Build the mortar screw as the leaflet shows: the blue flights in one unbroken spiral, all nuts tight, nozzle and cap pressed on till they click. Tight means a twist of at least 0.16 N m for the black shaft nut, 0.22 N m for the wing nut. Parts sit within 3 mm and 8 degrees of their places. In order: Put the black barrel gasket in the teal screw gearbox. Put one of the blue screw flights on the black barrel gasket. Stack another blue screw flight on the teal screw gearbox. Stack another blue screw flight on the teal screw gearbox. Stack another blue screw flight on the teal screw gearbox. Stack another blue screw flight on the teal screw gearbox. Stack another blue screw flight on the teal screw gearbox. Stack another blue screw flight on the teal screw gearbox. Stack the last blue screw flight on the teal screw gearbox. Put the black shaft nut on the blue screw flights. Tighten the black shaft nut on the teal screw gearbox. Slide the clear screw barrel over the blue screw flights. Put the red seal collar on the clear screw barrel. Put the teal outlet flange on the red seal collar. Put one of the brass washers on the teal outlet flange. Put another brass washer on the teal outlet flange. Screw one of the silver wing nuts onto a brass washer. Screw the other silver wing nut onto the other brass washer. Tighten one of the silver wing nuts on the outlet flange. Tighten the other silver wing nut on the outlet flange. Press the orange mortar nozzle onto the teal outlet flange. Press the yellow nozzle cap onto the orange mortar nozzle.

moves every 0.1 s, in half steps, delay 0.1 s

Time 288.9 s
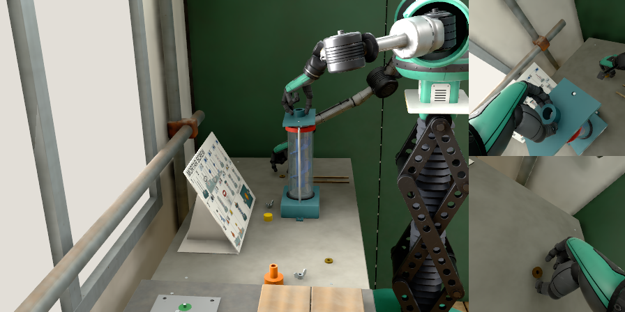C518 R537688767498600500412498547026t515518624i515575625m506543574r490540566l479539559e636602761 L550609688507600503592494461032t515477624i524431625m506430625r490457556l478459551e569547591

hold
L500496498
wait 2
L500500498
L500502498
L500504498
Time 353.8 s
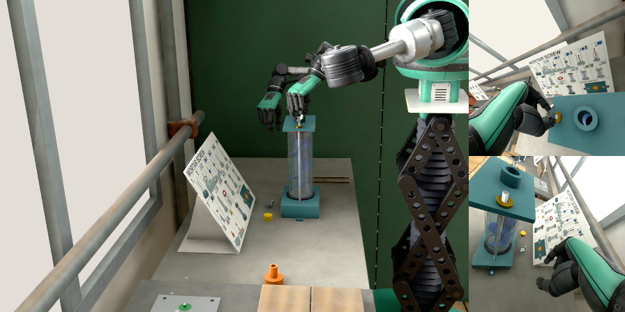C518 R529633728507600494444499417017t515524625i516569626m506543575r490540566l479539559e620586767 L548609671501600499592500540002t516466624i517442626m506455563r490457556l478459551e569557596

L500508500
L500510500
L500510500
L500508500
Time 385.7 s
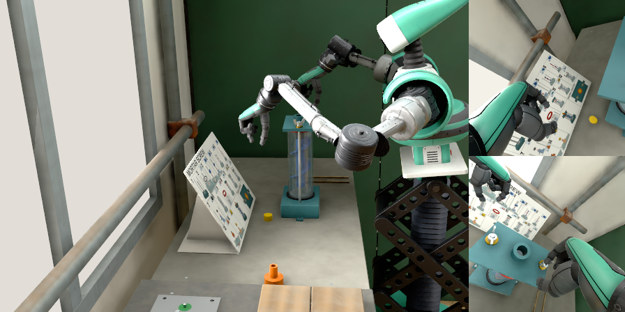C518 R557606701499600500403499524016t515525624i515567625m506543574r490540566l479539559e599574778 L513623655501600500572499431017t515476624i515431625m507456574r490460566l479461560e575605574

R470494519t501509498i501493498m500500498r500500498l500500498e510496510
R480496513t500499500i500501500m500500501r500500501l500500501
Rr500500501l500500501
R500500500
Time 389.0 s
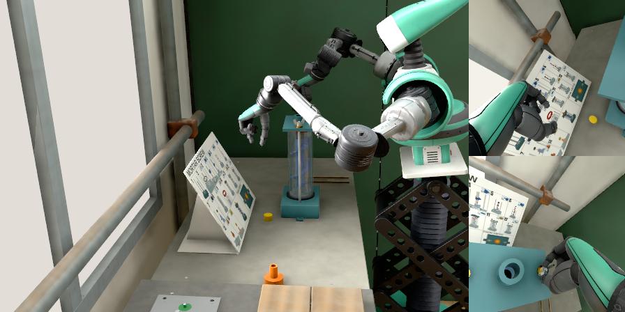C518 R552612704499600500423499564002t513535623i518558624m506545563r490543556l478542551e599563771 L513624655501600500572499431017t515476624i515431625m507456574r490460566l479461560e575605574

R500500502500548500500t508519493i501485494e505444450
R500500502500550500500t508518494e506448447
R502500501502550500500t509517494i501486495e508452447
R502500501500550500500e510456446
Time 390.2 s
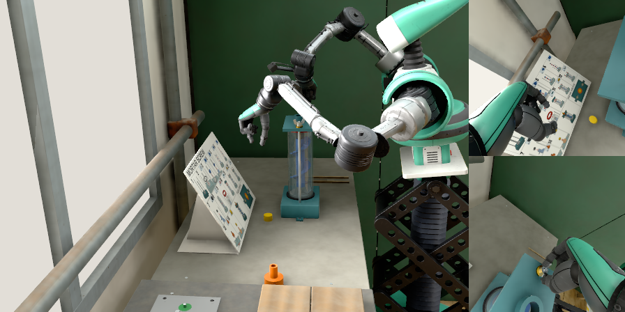C518 R552612705498600500518500598003t510535623i517559625m506545563r490543556l478542551e599544744 L513624655501600499572499431017t515476624i515431625m507456574r490460566l479461560e575605574

R501500498500536500500t511509498i500493498e497498480
R502500500500524500500t511509498
R502500500500520500500
R502500500500518500500i499493498
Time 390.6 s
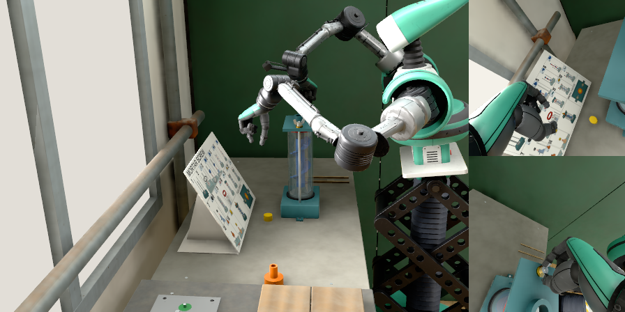C518 R552612705498600500540500592003t508534623i517559625m506545563r490543556l478542551e599543740 L513623655501600500572499431017t515476624i515431625m507456574r490460566l479461560e575605574

R501500498500518500500t511508498i499495498
R501500498500518500500t511507499r500500501
R501500498500518498500t511506499i499496499m500499501r500499501l501500501
R504500499498518499500t511507499i499495499e499502494
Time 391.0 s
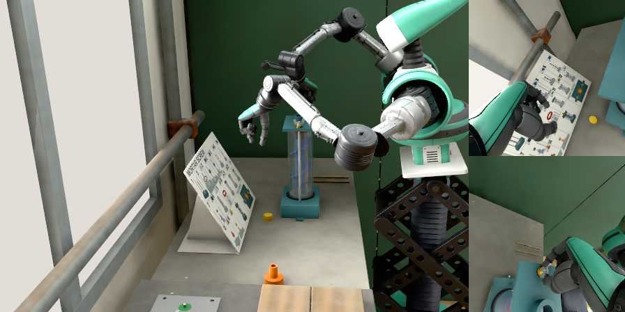C518 R552612705498600501550500587003t507535623i517559625m506545563r490543556l478542551e598544739 L513624655501600499572499431017t515476624i515431625m507456574r490460566l479461560e575605574

R503500497498518499500t513508499i500494499m500500501e505492487
R503500497500518500500e511486477
R503500497500518500500t512507499i499495498e512484473
R501500498500518500500t511505500i498496499m500500501r500500501l500499501e511488475
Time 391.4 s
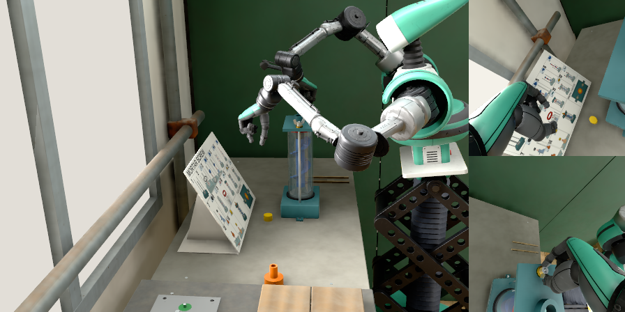C518 R552612705498600501560500580003t507534623i518559625m506545564r490542557l478542552e599543736 L513624655501600499572499431017t515476624i515431625m507456574r490460566l479461560e575605574

R501500498500516498500t510504500i498498499m500499502r500500502l500499502e508492480
R503500497498514499500m500499503r500499503e507494484
R502498500500500500500t510502501i499499500m500499504r500499503l501499503e500500500
Rr500499503
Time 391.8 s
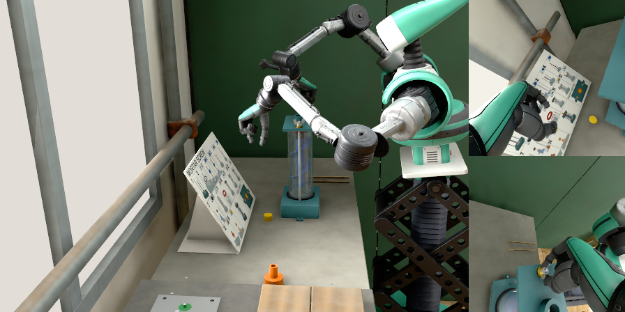C518 R552612706498600501566501575003t505534623i517559625m506544566r490542559l478541553e601541732 L513624655501600499572499431017t515476624i515431625m507456574r490460566l479461560e575605574

Rm500500503l501499502
Rt510504500i499498499r500500502
hold
Rm500500501r500500501l500500501
R501500498500494500500t510502500i499500500m500500501e496504507
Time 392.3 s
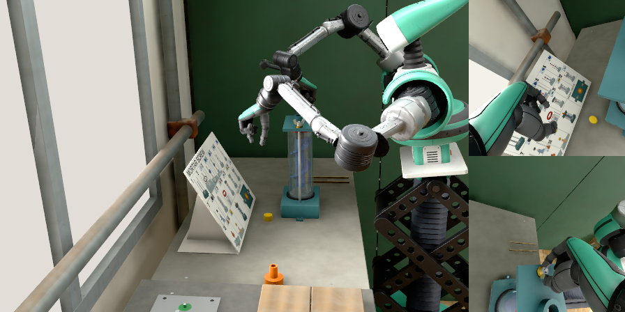C518 R552612706498600501564500577003t505534624i517559625m506544570r490541562l479540556e600541732 L513624655501600499572499431017t515476624i515431625m507456574r490460566l479461560e575605574

R502502500500482500500t510497501i499504500m500500502r500500502l500500502e492508518 L502498500
R502500500500472500500t509492501i498508500m500500503r500499503 L511492504500510500500
R500498500500464500500t508492501i498509500r500499503l500500502 L523482511500522500500
R500498500500460500500t509491501i498510501m500500502 L542470521500540500500
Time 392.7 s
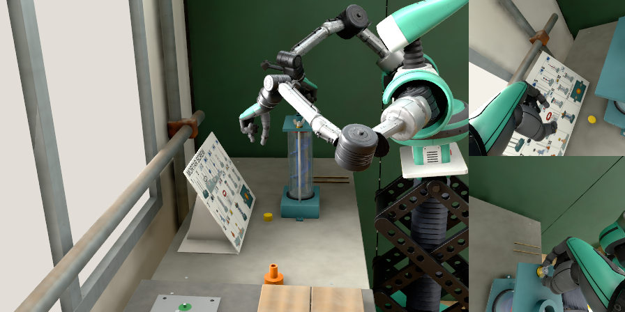C518 R552612705498600501552500586007t509531624i517562625m506544573r490541565l478539558e600542735 L515623656501600499569499428017t515476624i515431625m507456574r490460566l479461560e575605574

R500496500500460500500t508494501i498507501 L558460530500556500500
R499484502500472500500t506496500i499503500m500500501l501500501 L572450535500570500500
R498466500500486500500t504498500i500499500 L579442539500578500500
R491442498500492500500 L582442543500582498500
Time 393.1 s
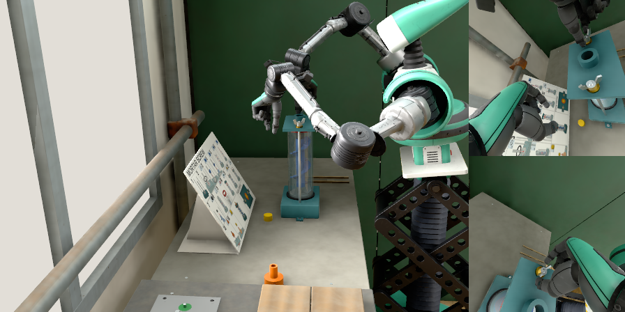C518 R552610705498600501530500595020t517522625i515570625m506544574r490540566l479539559e602540737 L527614662501600499534499406017t515476624i515431625m507456574r490460566l479461560e573604576

R479426499500488500500t501502500 L581444541500580498500
R470438530500466500500t497503500e521484522 L574458536500572498500
R466466574500442500500e534482566 L563476531500562498500
R467488606500436500500t497502500e541488597 L544500523500544498500
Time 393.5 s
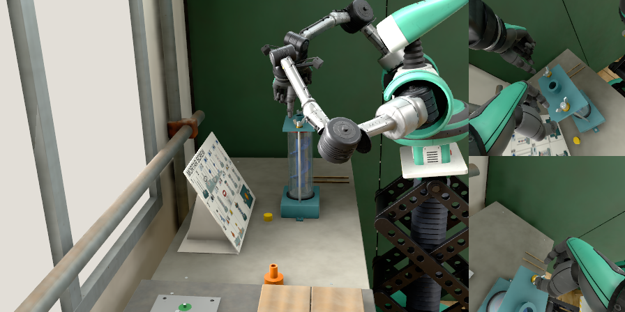C518 R547597709498600501513499599018t517524625i515569625m506544574r490540566l479539559e605537738 L543604669501600499482499402017t515476624i515431625m507456574r490460566l479461560e566603585

R469496616500444500500e540500604 L526520515500526498500
R471498615500454502500e541510599 L512522506
R470500612500458502500e536528604 L502512501
R472500603500466502500e530536594 L500502498500500500500
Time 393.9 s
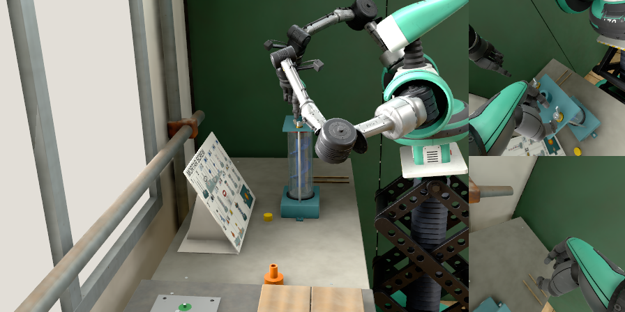C518 R541596732498600500475499597016t515525625i515569625m506544574r490540566l479539559e613537758 L548607672501600499466499406017t515476624i515431625m507456574r490460566l479461560e564605589

R477500594500474500500e524538579
R482500574502476500500e519540565
R486500557502474501500e518536553
R491500533500480502500
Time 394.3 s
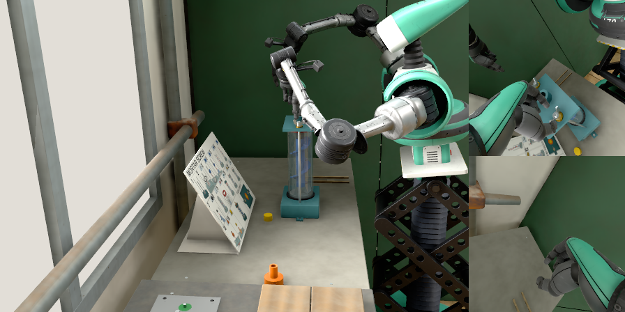C518 R536596751498600500453499589016t515525625i515569625m506544574r490540566l479539559e620546778 L547607672501600499466499406017t515476624i515431625m507456574r490460566l479461560e564605589

hold
hold
R501500498
Lt500499500
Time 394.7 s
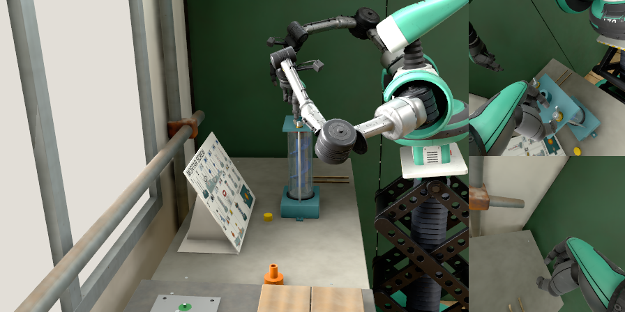C518 R536595753497600500450499587016t515525625i515569625m506544574r490540566l479539559e621547779 L547607671501600499466499406017t515476624i515431625m507456574r490460566l479461560e564605589

L500504502500494500500i500501500
L502510501500488500500
L502520500500486500500
L501528498500488500500t500499500e515504478
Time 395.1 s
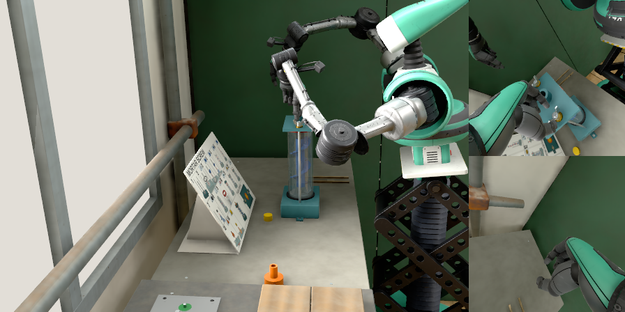C518 R536596753497600500450499587016t515525625i515569625m506544574r490540566l479539559e621547779 L548608672501600499471499404016t515475624i515431625m507456574r490460566l479461560e565606588

L502526500500492500500t500498500i500501500
L500520500t500492498i501507498m500500499r500500499l500500499
L500512502500498500500t500498500i500503500m500500501r500499500l500499500
Lt500495499i500505499m499500500
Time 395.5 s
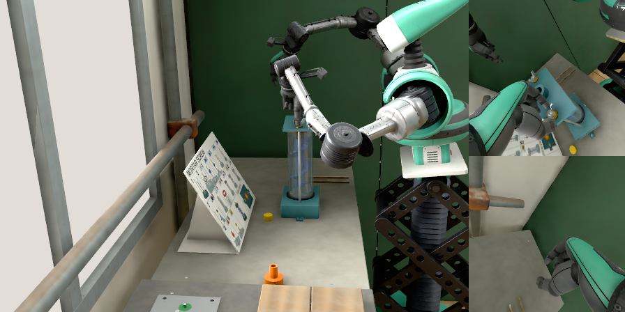C518 R536596753497600500450498587016t515525625i515569625m506544574r490540566l479539559e621547779 L548614672501600499475499403009t515470623i516436624m507456573r490460565l479461559e567607584

Lt500503501i500496501m500500501r500500501l500500501
Lt500499500i500501500
Lt501494499i501506499m500500498r500500498l500500499
Lt500498500i500501500m499500500r499500500l501500500
Lt500498501i500502501
